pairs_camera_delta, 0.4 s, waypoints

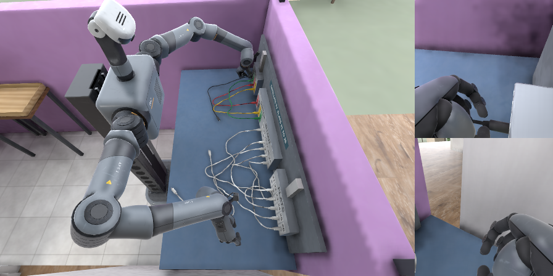R 114 371 756, 44 38 81, 10 88 -47, 6, tips 17 31 108, 25 62 109, 6 44 75, -13 40 66. L 281 -431 1333, 47 55 69, 56 42 -72, 4, tips 17 -32 107, 25 -61 108, 6 -44 71, -13 -40 64. Base. Camera 984, -4 -53 -85

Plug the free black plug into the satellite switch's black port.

R: position x=-1 y=+1 z=-1 grip=-1 thumb thumb_x=+0 thumb_y=+0 thumb_z=+0 index index_x=+0 index_y=+0 index_z=+0 middle middle_x=+0 middle_y=-1 middle_z=-1 ring ring_x=+0 ring_y=+0 ring_z=+0 | L: position x=-48 y=+6 z=-44 rotation rx=+2.3 ry=+3.4 rz=+5.9 grip=+5 thumb thumb_x=+0 thumb_y=+3 thumb_z=+0 index index_x=+0 index_y=-3 index_z=+0 middle middle_x=+0 middle_y=+0 middle_z=+4 ring ring_x=+0 ring_y=+0 ring_z=+4 | base forward=+0 left=+0 turn_left=+0.0
